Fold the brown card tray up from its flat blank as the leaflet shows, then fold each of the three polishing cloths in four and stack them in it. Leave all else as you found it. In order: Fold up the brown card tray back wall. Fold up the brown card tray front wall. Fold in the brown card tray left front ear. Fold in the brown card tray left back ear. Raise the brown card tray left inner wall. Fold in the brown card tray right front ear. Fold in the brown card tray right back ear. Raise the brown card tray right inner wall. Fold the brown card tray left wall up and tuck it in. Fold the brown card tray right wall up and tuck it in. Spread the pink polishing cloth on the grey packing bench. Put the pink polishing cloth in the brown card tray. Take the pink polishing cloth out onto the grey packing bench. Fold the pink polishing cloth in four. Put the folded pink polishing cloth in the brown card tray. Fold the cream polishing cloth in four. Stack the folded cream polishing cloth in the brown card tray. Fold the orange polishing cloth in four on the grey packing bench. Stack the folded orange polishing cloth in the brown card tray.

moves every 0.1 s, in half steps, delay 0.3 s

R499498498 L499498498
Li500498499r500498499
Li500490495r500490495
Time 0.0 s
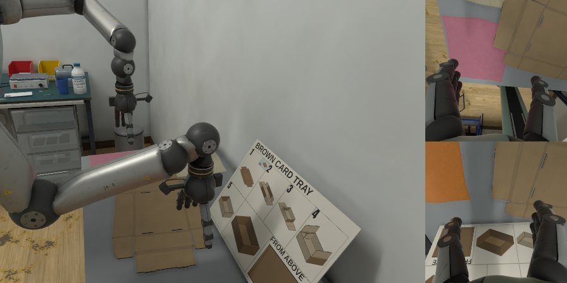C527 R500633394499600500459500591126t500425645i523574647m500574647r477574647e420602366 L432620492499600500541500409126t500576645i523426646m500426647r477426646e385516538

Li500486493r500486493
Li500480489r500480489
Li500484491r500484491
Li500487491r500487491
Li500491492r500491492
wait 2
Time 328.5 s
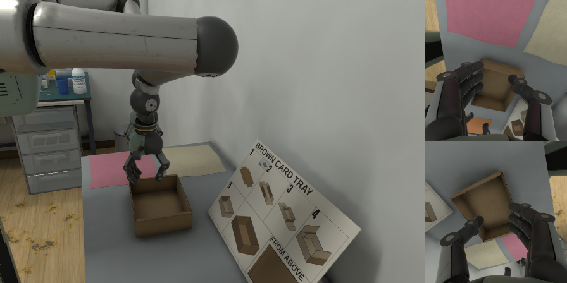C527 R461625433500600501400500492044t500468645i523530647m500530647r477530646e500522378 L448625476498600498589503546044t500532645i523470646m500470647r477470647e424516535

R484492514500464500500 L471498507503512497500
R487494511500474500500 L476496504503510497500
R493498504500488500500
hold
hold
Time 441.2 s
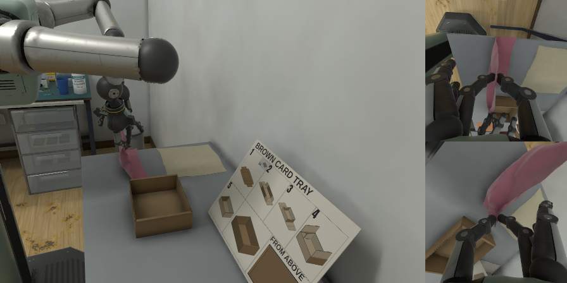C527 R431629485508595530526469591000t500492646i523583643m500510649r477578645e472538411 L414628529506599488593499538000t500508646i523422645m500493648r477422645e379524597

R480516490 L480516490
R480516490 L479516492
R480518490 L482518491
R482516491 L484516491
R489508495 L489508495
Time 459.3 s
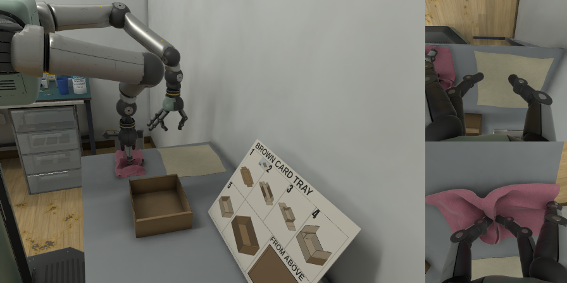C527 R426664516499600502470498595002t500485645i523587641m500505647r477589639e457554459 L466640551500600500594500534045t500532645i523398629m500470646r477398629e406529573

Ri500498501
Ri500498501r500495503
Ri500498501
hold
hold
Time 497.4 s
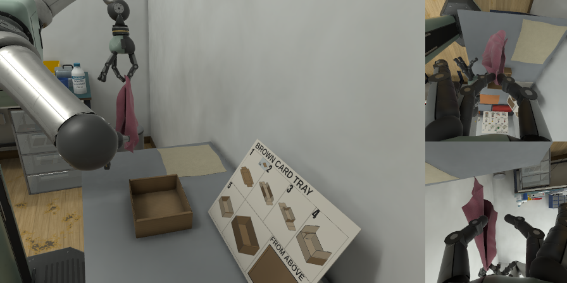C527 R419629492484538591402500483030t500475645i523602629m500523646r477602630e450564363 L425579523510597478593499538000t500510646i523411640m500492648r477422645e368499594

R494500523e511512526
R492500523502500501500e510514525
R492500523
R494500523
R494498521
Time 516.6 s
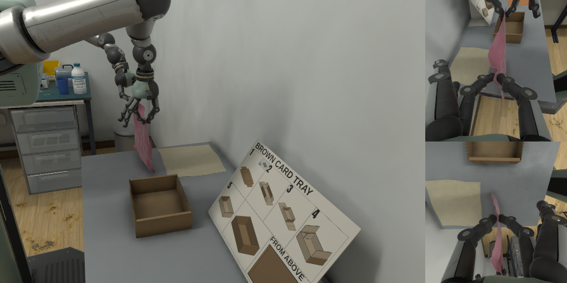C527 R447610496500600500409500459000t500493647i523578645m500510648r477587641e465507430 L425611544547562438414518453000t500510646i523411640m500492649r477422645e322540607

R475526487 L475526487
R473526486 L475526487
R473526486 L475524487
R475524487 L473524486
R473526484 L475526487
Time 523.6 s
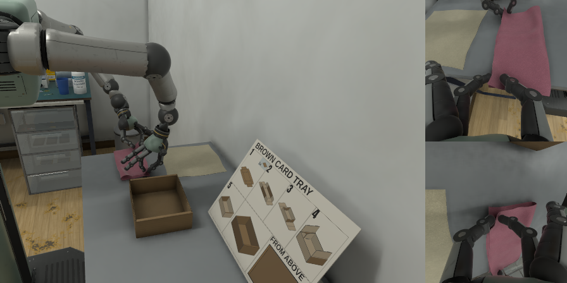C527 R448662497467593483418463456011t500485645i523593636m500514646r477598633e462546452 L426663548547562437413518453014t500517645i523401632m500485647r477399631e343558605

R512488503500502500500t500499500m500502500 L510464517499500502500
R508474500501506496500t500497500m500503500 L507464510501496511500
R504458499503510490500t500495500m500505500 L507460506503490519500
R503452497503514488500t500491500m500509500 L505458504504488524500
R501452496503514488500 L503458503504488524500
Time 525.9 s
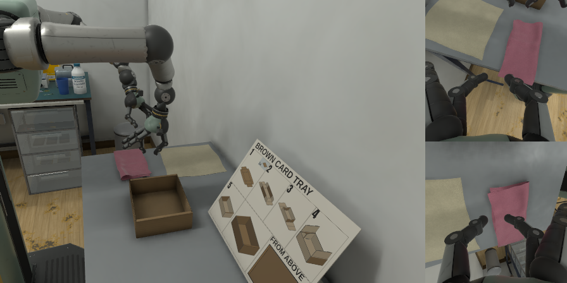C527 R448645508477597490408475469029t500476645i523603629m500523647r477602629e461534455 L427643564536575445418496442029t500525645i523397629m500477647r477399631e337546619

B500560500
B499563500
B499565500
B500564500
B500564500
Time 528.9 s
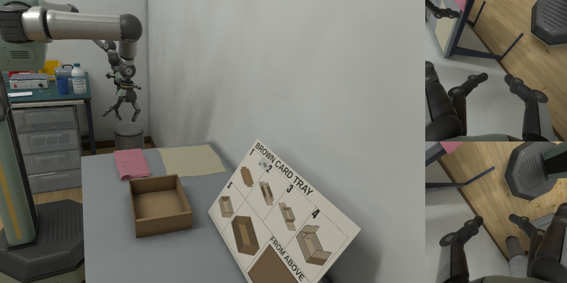C527 R405647583499600490400500508047t500466645i523603629m500531647r477602629e427536531 L389643647536575445448565555029t500525645i523397629m500477647r477399631e302543701

R486504477497528481500 L501496498539578442500
R484504475497528481500e490502530 L499498498539578442500e504502499
R484504475497526482500e485492539 L499498498539578442500
R484504475497526482500e479482546 L499500498539578440500e504502499
R484506477497528482500e479484552 L499500498539578442500e500508500
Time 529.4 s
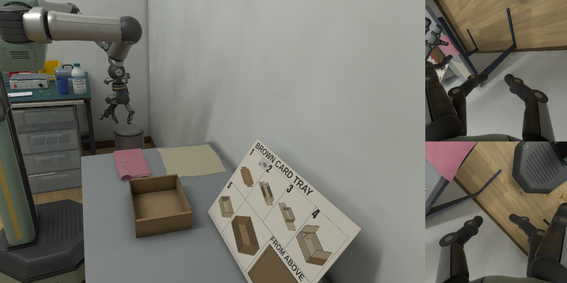C527 R402649577513598486407517533048t500466645i523603629m500532647r477602629e425538536 L389643647536575445536544583029t500525645i523397629m500477647r477399631e303542701

R486504477497528482500e473488553 L499498498539580442500
R486504475497528482500e471488552 L499498498539580442500
R486504475497528481500e469490552 L501496496539580440500e504500499
R486504475497528481500e473502544 L502498492536574444500t500502500m500498500
R486504475497528482500e476518535 L511506468523554463500t500505500m500495500
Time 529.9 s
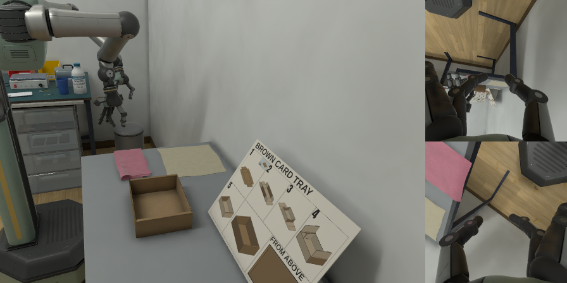C527 R398650572524595479421532552048t500466645i523603629m500532647r477602629e419534549 L389643648536575445589490544029t500525645i523397629m500477647r477399631e303542701

R486506477497528482500e472508540 L525510439510536478500t500508500m500491500
R488506476497528482500e467504543 L531516426504526487500t500508500
R486504477497528482500e471510538 L532516424503522488500
R484504477497528482500 L530514423503522488500
R486506477497526482500 L530512423503524488500
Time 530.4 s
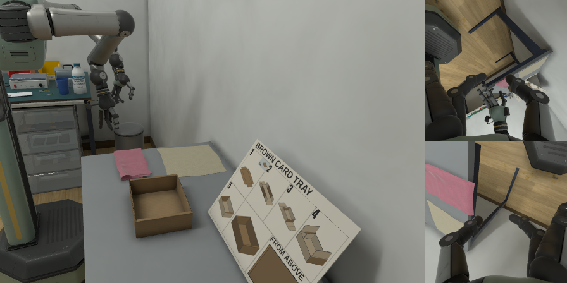C527 R395652566533589468444545569048t500466645i523603629m500532647r477602629e411535560 L392645639534574442587452489040t500529645i523397629m500472647r477399631e312544699

R486506475497526482500 L529514425503524488500
R488506476497526482500e477518523 L531514426503522488500
R495508480495514488500e477510523 L532516424503522488500
R504512485493502494500 L531516426503524488500
R508516486492496498500 L531514426503524488500
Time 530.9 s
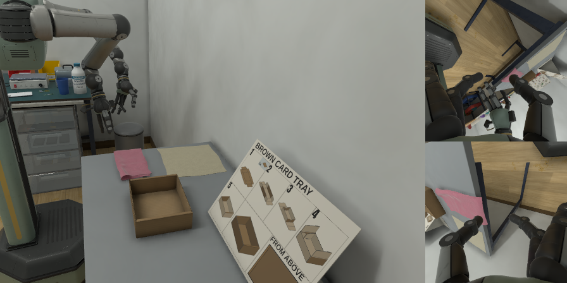C527 R391653559537581455474556579048t500466645i523603629m500532647r477602629e406541567 L402650617528572437575443468048t500534645i523397629m500468647r477399631e330549693

R508516486494494500500 L532514424503522488500
R510514486494494500500 L531514426503522488500
R508514486494496498500 L529514425503524488500
R508514486494496498500 L529514425503524488500
R508514488494496498500 L531516426504522487500
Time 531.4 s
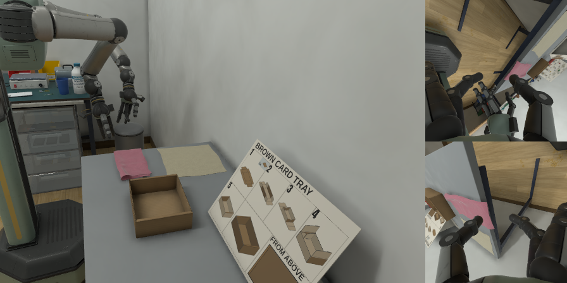C527 R393657556540578451474561575048t500466645i523603629m500532647r477602629e403545569 L409654599521571433562437452048t500534645i523397629m500468647r477399631e347554681

R508514486494494500500 L531516426504522487500
R508514486494494500500 L529514425503524488500
R510514486492496498500 L529514425505524489500
R508516486494496498500 L528516429505520489500e548508426
R508516486 L519518441502512492500
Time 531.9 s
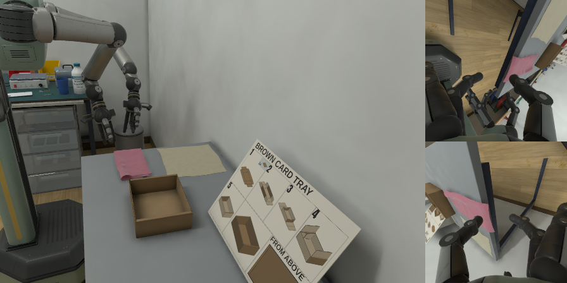C527 R396661552543574448471565570048t500466645i523603629m500532647r477602629e401549570 L418658579514571431542433439048t500534645i523397629m500468647r477399631e362559665

R512514487 L506518456
R511514489 L497522466
R511514491e510516486 L497522466
R511514489e514522481 L498520464
R512512487e514520481 L497520466
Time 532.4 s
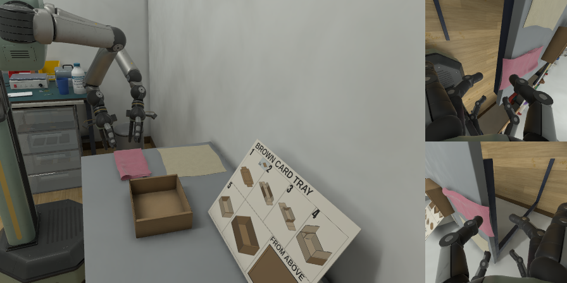C527 R399665549544572447470568567048t500466645i523603629m500532647r477602629e401553569 L422663563510572431530432433048t500534645i523397629m500468647r477399631e369563651

R507508491500500500500e507512490 L498512479
hold
hold
hold
hold
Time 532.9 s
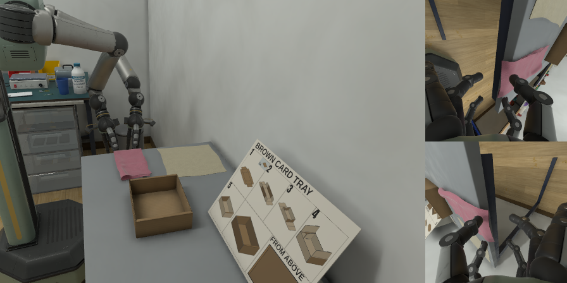C527 R402669547544572447470568567048t500466645i523603629m500532647r477602629e404557565 L422668555510572431530432433048t500534645i523397629m500468647r477399631e371567645

hold
hold
hold
L498500501
R498498501
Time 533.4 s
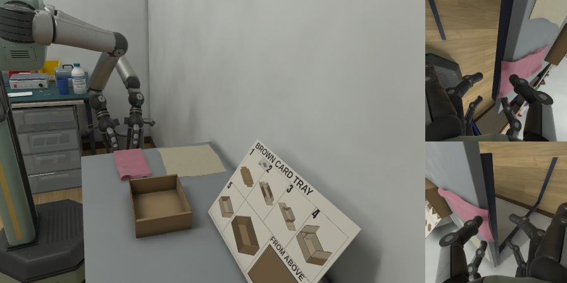C527 R402669547545572447470568567048t500466645i523603629m500532647r477602629e404557565 L422668556510572431530432433048t500534645i523397629m500468647r477399631e371567645

hold
hold
hold
R506496487t500498500m500502500 L504500487t500502500m500498500
R512494472 L509502475
R514494464m500502500e524502473 L511502468500502500500
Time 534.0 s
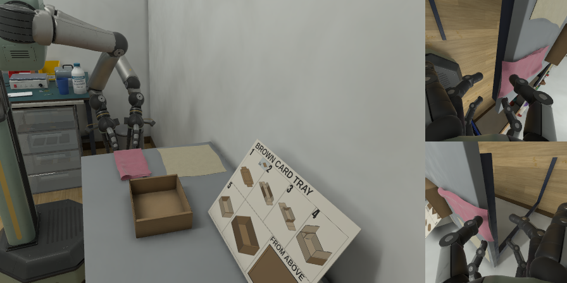C527 R401668547544572447470568567048t500466645i523603629m500532647r477602629e404557566 L422668556510572431530432433048t500534645i523397629m500468647r477399631e370567646

R513496466e522506473 L513502468
R512498470e520504474 L512500472
R509498474e517504478 L509498474
R507498475e517504478 L509498475
R508496477t500502500m500498500e514506479 L508498477t500498500m500502500r500498498
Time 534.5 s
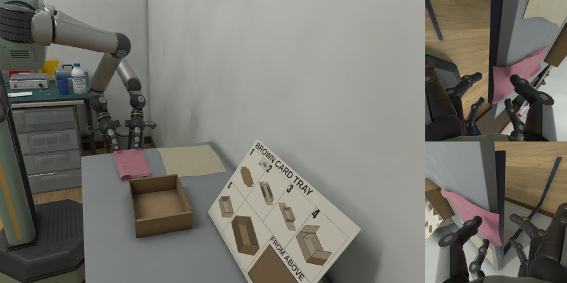C527 R405668539545572447470568567051t500465645i523603629m500533647r477602629e409557560 L425669549509572431529432433051t500535645i523397629m500466647r477399631e372569638

R506494487t500503499i500499501m500495499 L504492487t500497499i500501501m500505499r500499499
R501492498t500502500i500499500m500498500 L499488498t500499500i500500499m500501500r500498498
R497488503m500499500 L496486505i500500499
R495488505t500504499i500499500m500495499r500499501 L496486505t500496500i500501501m500505500r500499499
R495488503t500501500i500503498m500499500r500500499 L497486503t500499500i500499499m500501500r500498498
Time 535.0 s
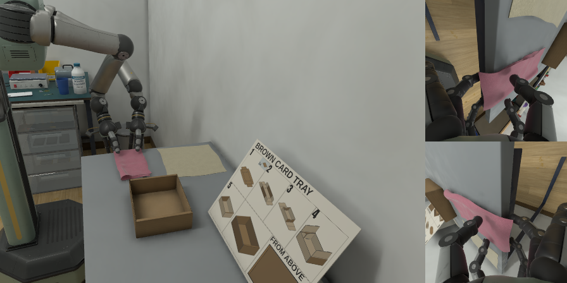C527 R407667535544572447470568567046t500466645i523602630m500530646r477602629e412557555 L427668544509572431529432433046t500534645i523398630m500469646r477400631e373569634

R497488503t500504500m500496500e494486513 L497484503t500496500m500504500
R497488503t500504501m500497501r500501499 L495484503t500495500m500504500
R497490503t500504500m500496500 L495486503r500497497
R495492503t500505500m500495500 L497490503t500495500m500505500
Rt500505500m500495500 L497494503t500495500m500505500
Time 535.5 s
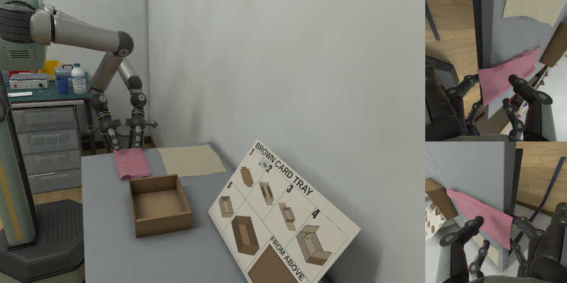C527 R407664536545572447470568567039t500470645i523602630m500527647r477599632e412553557 L427664545509572431529432433039t500530645i523398629m500473646r477400632e374566637

R497498503t500505500m500495500 L497498503t500495500
R497500503t500505500m500495500 L497500503t500495500m500505500
R497502503t500505500m500496500 L497502503t500495500m500504500
R497502503t500501500m500498500 L497502503t500499500m500501500
Rt500505499i500498502m500493498r500500499 Lt500496499i500501501m500506498r500498498
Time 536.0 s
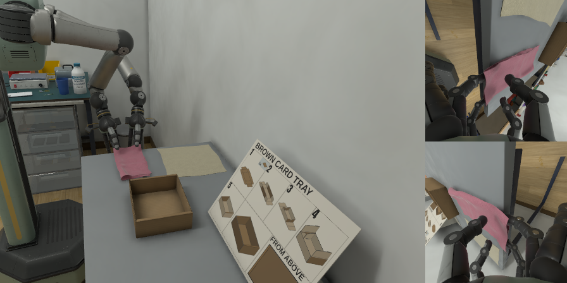C527 R406663537545572447470568567026t500476645i523603629m500520647r477601631e411553558 L426664546509572431529432433026t500523645i523398629m500479646r477401632e374566638

Rt500502500i500501500m500499500r500502498 Lt500499500i500500501m500501500r500496497
R498500499t500504499i500499501m500495499r500501499 Lm500502500
Rt500501500i500500499m500502501 Lt500495499i500503503m500506499r500498498
Rr500504496 Lt500500501i500501500m500499501r500498498
Ri500502498 Lt500498500m500502500r500499499
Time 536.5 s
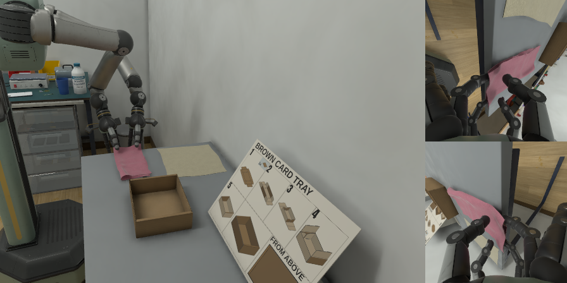C527 R406664537545572447470568567018t500480645i523602629m500516646r477599632e411553558 L426664547509572431529432433020t500521644i523397629m500482646r477399631e373566639

Ri500504496 Lt500501501i500498498m500497501
Ri500504496
Rt500501500i500503497m500498500r500503497 Lt500499500m500501500
R498500501t500504500m500495500 L496500501t500495500m500504500
L495502503
R495502503t500504500m500495500 L496502505t500495500m500504500
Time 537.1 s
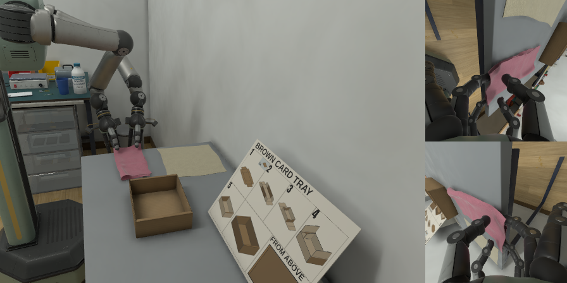C527 R406664538545572447470568567018t500481644i523599632m500517647r477599632e411554558 L426664547509572431529432433018t500519645i523397629m500484646r477398629e373566639

R495502503t500504501m500495500 L497502503t500495500m500504500
R497502503t500504501m500495500 L497502503t500495500m500504500
R497502503t500504500m500495500 L497502503t500495500m500504500
R497502503t500505500m500495500 L497502503t500495500m500505500
Rt500506500m500495500 Lt500495500
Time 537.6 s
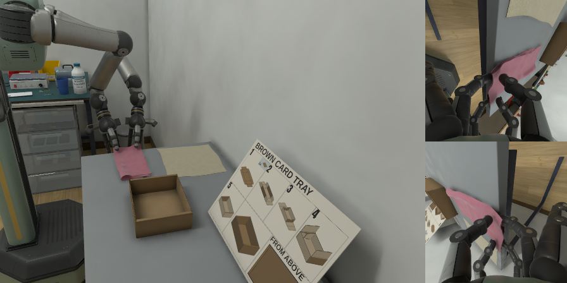C527 R406665538545572447470568567007t500486645i523599633m500510647r477599633e410554558 L426665548509572431529432433006t500513645i523397629m500489646r477398629e373566639

R498500501m500494500 L498500501t500495500m500505500
Rt500506499m500493499 Lt500494500m500506500
Rt500504498m500494497 Lt500493499m500507499
Rt500509496i500502498m500488494r500502498 Lt500496498m500506498
Rt500513494i500499501m500483491r500499501 Lt500491496i500503503m500513494r500502502
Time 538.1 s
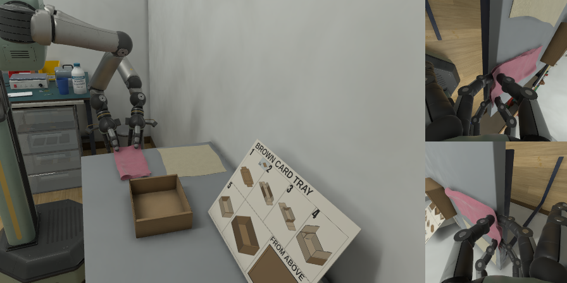C527 R405665539544572447470568567001t500488647i523599633m500507649r477599633e410555559 L426666548509572431529432433000t500509646i523397629m500491648r477398629e373567639

Rt500514494i500496503m500481491r500496503 Lt500487494i500505505m500519491r500506505
Ri500494504r500494504 Lt500486493i500506505m500520490
Ri500494504r500494504 Lt500486494i500506505r500506505
Ri500493504r500493504 Li500506505r500506505
Ri500493504r500493504 Li500506505r500507505
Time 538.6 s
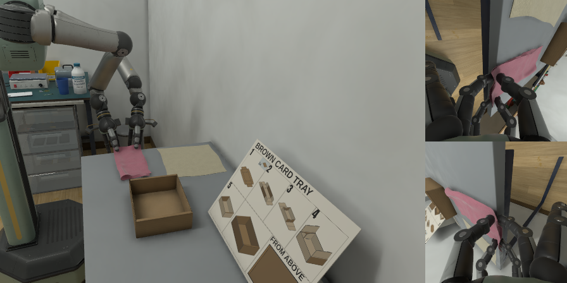C527 R405665539545572447470568567001t500489646i523593637m500507648r477593637e410555559 L426666548509572431529432433000t500509646i523402633m500492648r477403634e373567639

R498496499i500493504r500493504 L498496499i500507505
R498484499504498501500i500493504r500493504 L498482499506500502500r500505503
R496472499508498502500i500493504r500493504e511458499 L498468499509498505500r500506503
R496466499511500505500i500493503r500493503e510440501 L501462498511498505500i500503502r500506504
R496462499511500505500e514440494 L499462498511500505500i500504502r500506504
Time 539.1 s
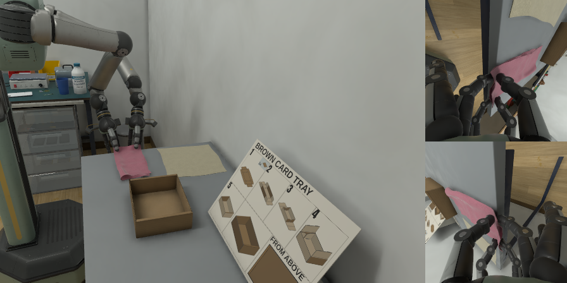C527 R405664539545573448470567567001t500489646i523585642m500507648r477585642e411553558 L425664549509573432530433432000t500508646i523410639m500492648r477410639e373565640

R498452499513502506500i500497501r500497501 L498452499513502506500r500506503
R498444499515502506500 L499444502517502507500r500501501
R498440501517502507500 L500440500519500507500i500503502
R498440501516500509500 L498440499519500507500i500504502r500500499
R498440501516500509500 L498440501519502507500r500497498
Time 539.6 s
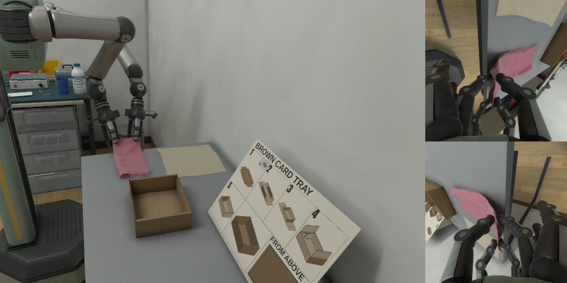C527 R405651539540581458467556576001t500489646i523578645m500507648r477578645e416537554 L426651549505581442534444424000t500508646i523415642m500491648r477417644e377553638

R498442501517502507500 L499440502516502509500i500501500
R498442501517502507500e515430438 L499442502516502509500i500502500r500501500
R496440505516502509500 L498440506517502507500i500502501r500502501
R491440518514502508500 L494440515517502507500i500504501
R487440532513504506500 L488440530515502506500r500503501
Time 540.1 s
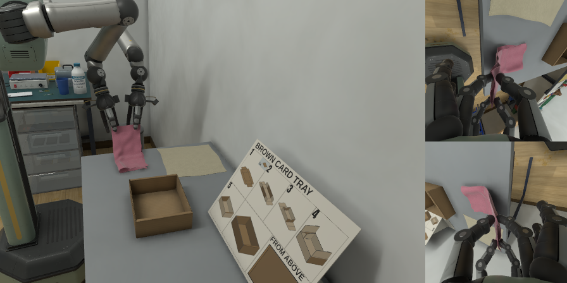C527 R405635540534590471464541584001t500489646i523578645m500508648r477578645e421518539 L426635549498590456536459416000t500508646i523420644m500491648r477416643e380537632

R483442539511504505500 L485442537513504506500r500502501
R482442541511504505500 L485440539513504506500r500502501
R485442539513504506500 L485440537513504506500r500503501
R485442537513504504500e486450467 L487440538513504506500r500502501
R484442537513502504500 L486442536513504506500
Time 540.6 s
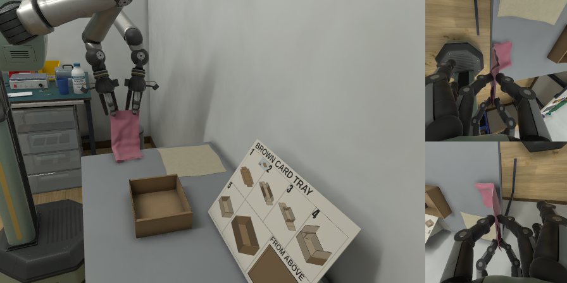C527 R402621548529594481464529589001t500489646i523578645m500508648r477578645e420503528 L424621556493594467536471411000t500508646i523423645m500491648r477419644e379523631

R482442541511502505500 L485444537513504506500r500501500
R481454547509504505500 L483454545511504505500
R480466550507502504500 L482464551509502505500
R479472554507502504500 L481472555508502502500
R478474556508502502500 L481472555508502502500
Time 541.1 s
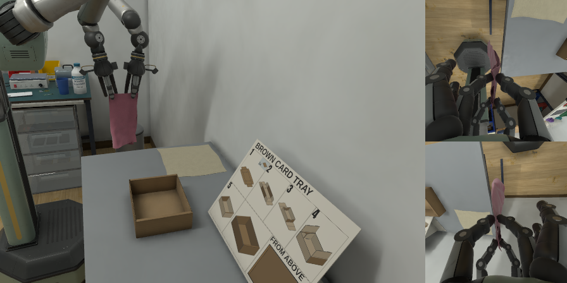C527 R398607559524597491466517593001t500489646i523578645m500508648r477578645e416491521 L420607567488597478534483407000t500508646i523423645m500491649r477422645e376509631

R479474554508502502500e484486520 L481472555508502502500
R477472552508502502500 L481472553507502504500
R477470552508502502500 L481472553507502504500
R479472552508502502500 L481472553508502502500
R479474552508502502500 L481472553508502502500
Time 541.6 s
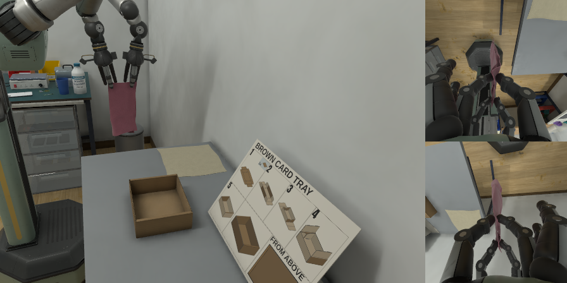C527 R394600574522598497468510594001t500489646i523578645m500508648r477578645e412488526 L416599581485598485533491406000t500508646i523423645m500491649r477422645e371502638

R479472554508502502500 L481472555508502502500
R479472552507500504500 L481474553508502502500
R481474547507500504500e487490515 L482476549507502504500e481472507
R486484529e490492512 L490484530
R493494509
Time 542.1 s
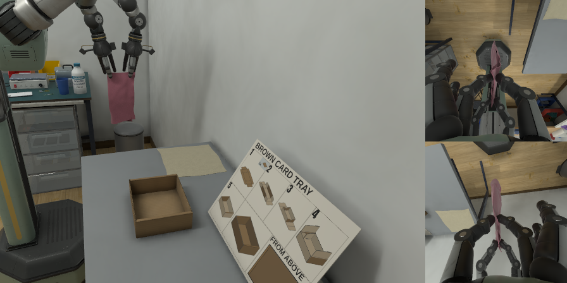C527 R389592589519598503469503595001t500489646i523578645m500508648r477578645e409486531 L411592595483598492531498405000t500507646i523423645m500491649r477422645e365494644

L500500500
hold
hold
hold
hold
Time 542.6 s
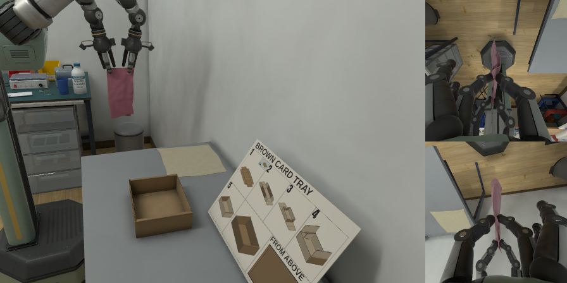C527 R387590593518598505469501595001t500489646i523578645m500508648r477578645e407484533 L410590599481598494531500405000t500507646i523423645m500491649r477422645e363491644

hold
hold
R499500498
hold
hold
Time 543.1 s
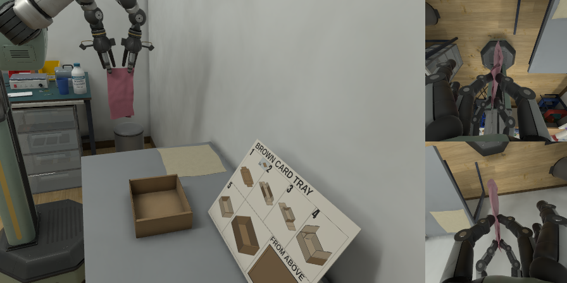C527 R387590593518598505469501595001t500489646i523578645m500508648r477578645e407484533 L409590599481598494531500405000t500507646i523423645m500491649r477422645e363491644

hold
hold
hold
hold
hold
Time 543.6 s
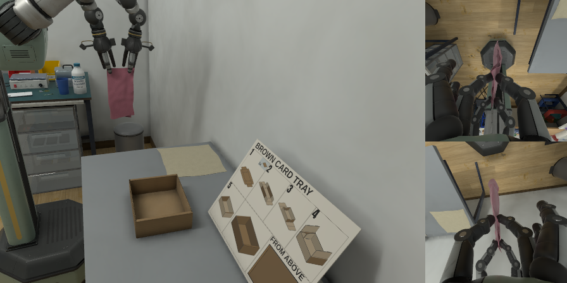C527 R387590593518598505469501595001t500489646i523578645m500508648r477578645e407484533 L410590599481598494531500405000t500507646i523423645m500491649r477422645e363491644

B500498500
B500493500
B500486500
B500479500
B500473500
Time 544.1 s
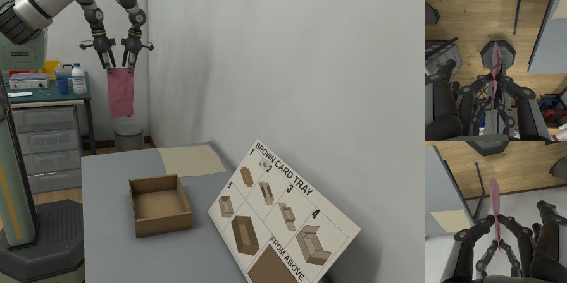C527 R388590592518598505469501595001t500489646i523578645m500508648r477578645e408484532 L410590598481598494531500405000t500507646i523423645m500491649r477422645e364491643

B500467500
B500462500
B500456501
B501451501
B501447501
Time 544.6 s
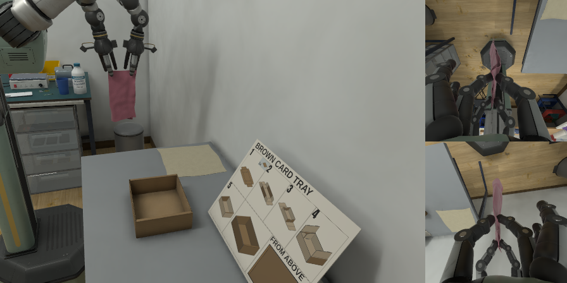C527 R394590578518598505469501595001t500489646i523578645m500508648r477578645e414484518 L416590584481598494531500405000t500507646i523423645m500491649r477422645e370492629

B500443500
B500439500
B500435500
B500433501
B500429501
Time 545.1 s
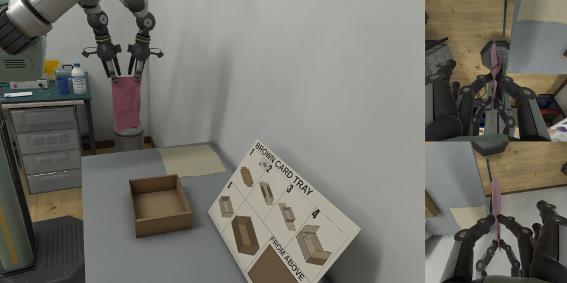C527 R406590551518598505469501595001t500489646i523578645m500508648r477578645e426484491 L428590558481598494531500405000t500507646i523423645m500491649r477422645e382492602

B501428501
B501427500
B500428500
B500428501
B501429501
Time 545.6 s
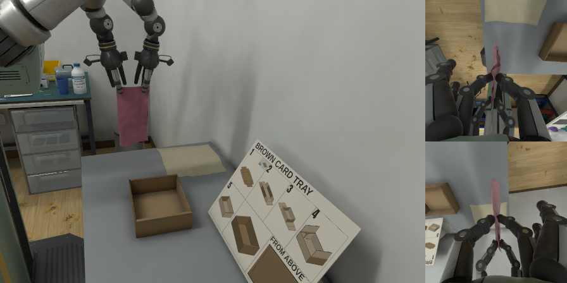C527 R424590513518598505468501595001t500489646i523578645m500508648r477578645e442484457 L446590519481598494531500405000t500507646i523423645m500491649r477422645e398491568

B501430500
B500431500
B500434501
B500437501
B500440500
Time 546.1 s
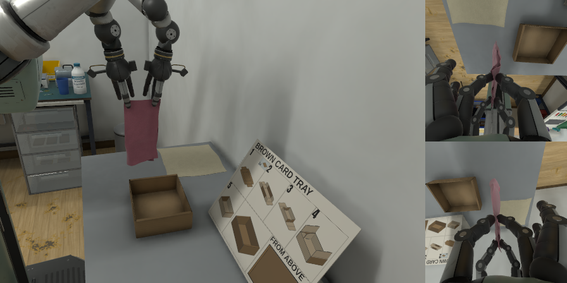C527 R439590478518598506468501595001t500489646i523578645m500508648r477578645e458484422 L462590485481598494532500405000t500507646i523423645m500491649r477422645e414492533

B500445500
B500449501
B500455501
B500459500
B501464500
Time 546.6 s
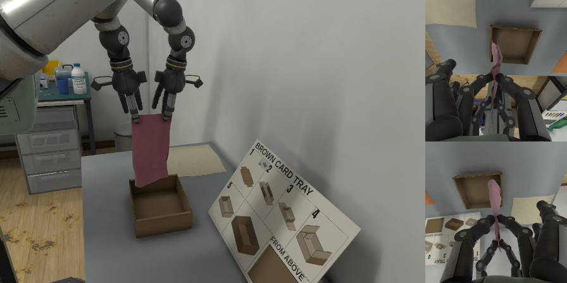C527 R452590451518598506468500595001t500489646i523578645m500508648r477578645e471484394 L474590457481598494532500405000t500507646i523423645m500491649r477422645e426492504

B501471500
B500478500
B500484500
B500490500
hold
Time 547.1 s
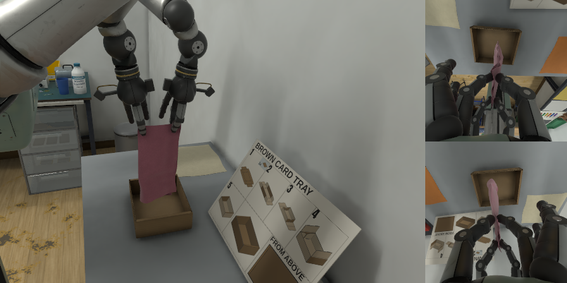C527 R459590436518598506468500595001t500489646i523578645m500508648r477578645e479484377 L481590442481598494532500405000t500507646i523423645m500491649r477422645e434492488

hold
R498498501 L498498501
hold
hold
L499500498
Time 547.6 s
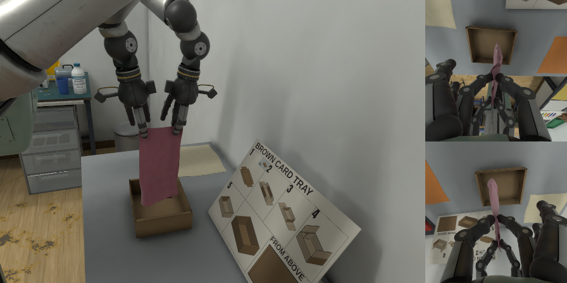C527 R459590435518598505468501595001t500489646i523578645m500508648r477578645e480484375 L481590442481598494532500405000t500507646i523423645m500491649r477422645e435491486

hold
hold
hold
hold
hold
